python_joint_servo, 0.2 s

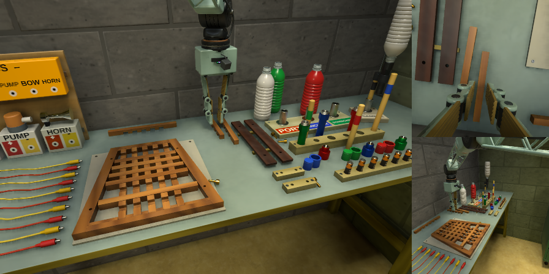R joints 34 77 42 0 61 -34, 920 -602 51, 0 0 -100, 1 100 0, 26. Torso joints 221. Base. Camera 152 -356 429, 84 -23 -50, -27 -96 -2
arm.servo_j([0.595, 1.337, 0.738, 0.000, 1.070, -0.588])
arm.gripper.move(0.026)
torso.move(0.221)
base.move(0.000, 0.000, 0.000)

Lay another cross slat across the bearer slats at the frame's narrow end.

arm.servo_j([0.595, 1.331, 0.752, -0.001, 1.056, -0.590])
